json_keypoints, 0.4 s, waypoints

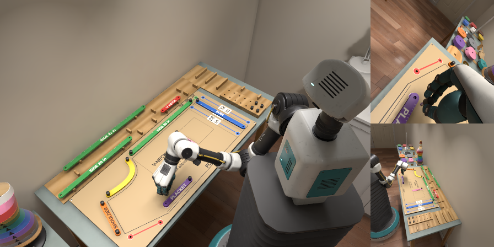R 454 -144 80, 2 3 -100, 65 76 4, 9, tips 15 35 125, 24 59 125, 7 58 126, -10 42 58, -22 41 52. Base. Camera 458 527 1248, -8 -66 -75, -99 12 0
{"arm": {"points": [451.4, -147.7, 200.0, 444.9, -155.3, 79.5, 463.3, -133.6, 80.6], "thumb": [15.4, 35.2, 124.7], "index": [23.9, 59.0, 125.0], "middle": [6.6, 58.5, 125.8], "ring": [-9.6, 42.1, 58.2], "little": [-21.7, 40.9, 52.4]}, "base": [0.0, 0.0, 0.000]}

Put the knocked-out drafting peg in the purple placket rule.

{"arm": {"points": [452.4, -147.0, 199.8, 448.6, -151.3, 79.5, 461.5, -136.1, 80.2], "thumb": [14.4, 42.1, 122.6], "index": [22.9, 56.6, 125.1], "middle": [6.2, 54.3, 123.9], "ring": [-9.7, 42.1, 59.1], "little": [-21.6, 40.9, 53.4]}, "base": [-3.7, -5.7, 0.076]}
